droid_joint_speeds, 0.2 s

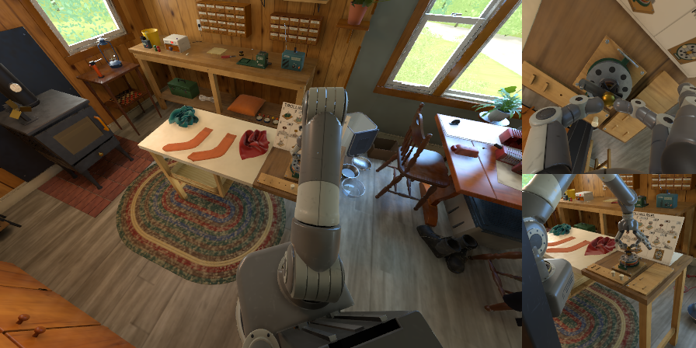R joints 20 51 -9 81 -6 57 44, 640 -284 127, 0 0 -100, -3 -100 0, 14, tips 0 -20 157, 30 116 164, 0 17 159, -30 118 163. Torso joints 864. Base. Camera 12 137 894, 59 -16 -79, -26 -97 0

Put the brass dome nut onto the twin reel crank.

[0.00, 0.01, 0.00, -0.01, 0.00, 0.00, 0.00, 0.83, 0.000, -0.009, 0.005, 0.000, 0.013, -0.007, 0.000, 0.012, 0.004, 0.000, 0.000, 0.000, 0.000, 0.000, 0.000, 0.00]
